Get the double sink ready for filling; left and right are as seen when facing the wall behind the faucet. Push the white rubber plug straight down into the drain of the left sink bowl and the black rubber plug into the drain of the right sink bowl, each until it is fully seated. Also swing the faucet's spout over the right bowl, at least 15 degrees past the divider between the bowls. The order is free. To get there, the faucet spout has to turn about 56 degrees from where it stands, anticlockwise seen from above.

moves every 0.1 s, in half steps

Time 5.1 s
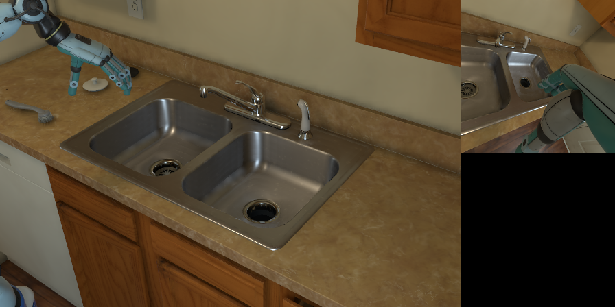C534 R410667577500600500599500514114t518487647i525624648m505625649r485625645l467623622e302644502

hold
R497506516500498500500t500503501i500496501m500496500r500496500l500497501
R493514542500496500500t500507501i500493501m500493500r500493500l500495503
R487524576501492497500t500510501i500491500m500490500r500490500l500493504
R484534604501490497500t500511500i500491500m500490500r500490500
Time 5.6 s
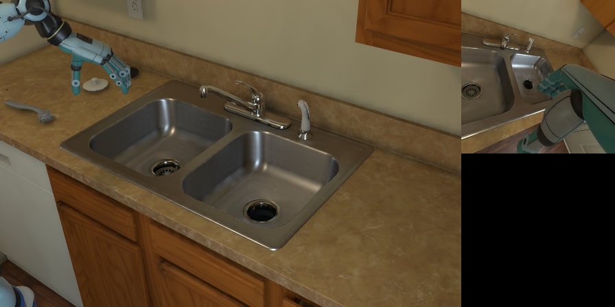C534 R409669585501600500599499516101t518496648i525615649m505616649r485616645l466617626e305644502

R480540623503488497500t500510500i500490500m500489500r500490500l501494503
R479544633503488497500t500510500i500490500m500489500r500490500l500494502
R477546639503488497500t500510500i500489500m500489500r500489500l500493503
R477544640503488497500t500511500i500490500m500489500r500489500l500491502
R477546640503486497500t500510500i500489500m500489500r500489500l500490501
